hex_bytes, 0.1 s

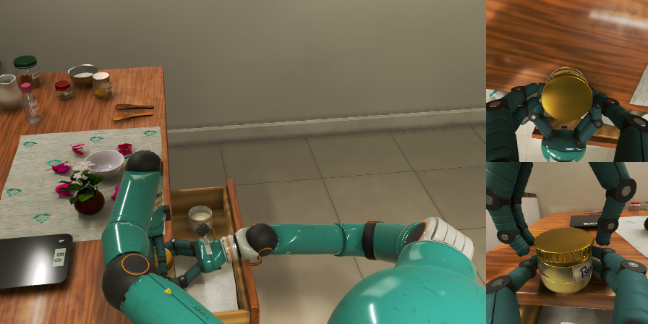R -190 971 1043, -96 18 -21, -21 0 98, 70, tips 0 -47 146, 12 39 146, -12 41 146. L -197 936 1039, 0 100 -1, -24 1 97, 86, tips 0 52 145, 12 -51 147, -12 -51 147. Camera 1118, 0 55 83, 100 1 0

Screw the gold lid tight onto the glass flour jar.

8008008008008008009048008008008008008008008008008008008008008008005DF8007B280D80082B80080082B800
